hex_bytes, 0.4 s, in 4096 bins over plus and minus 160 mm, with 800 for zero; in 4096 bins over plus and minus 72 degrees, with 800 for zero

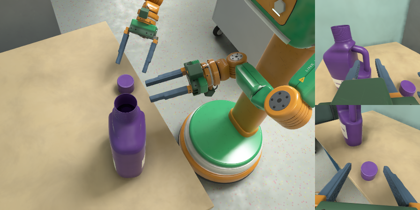R -40 744 598, -29 57 -77, -94 -1 35, 80. L 23 631 425, -95 22 -23, -24 -3 97, 38. Camera 834, 5 85 52, 100 -6 0

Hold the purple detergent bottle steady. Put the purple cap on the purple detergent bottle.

7A98247E87D17E98360007AF80380B8537E4806871
